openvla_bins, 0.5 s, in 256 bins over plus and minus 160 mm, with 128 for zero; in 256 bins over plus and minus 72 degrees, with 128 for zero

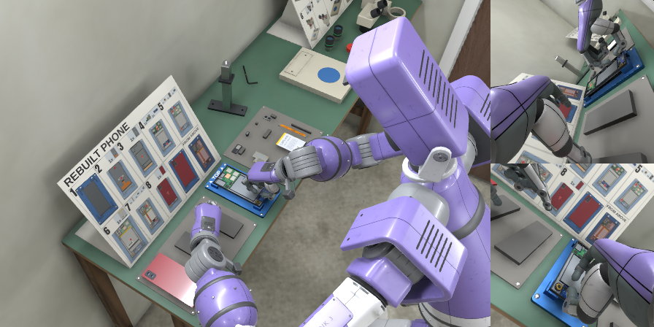R 40 86 1359, -3 61 80, -88 -39 27, 4, tips 17 33 107, 18 61 108, 7 43 74, -10 40 66. L -104 149 1277, -26 14 95, -18 96 -19, 55, tips 15 1 125, 15 -94 126, 6 -44 74, -10 -40 66. Base. Camera 1159, 0 -61 -79

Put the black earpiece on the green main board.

118 76 160 128 97 87 27 128 126 128 128 129 127 128 128 128 128 128 128 128 128 128 128 128 128 147 128 128 128 128 128 128 128 128 128 128 128 128 128 128 128
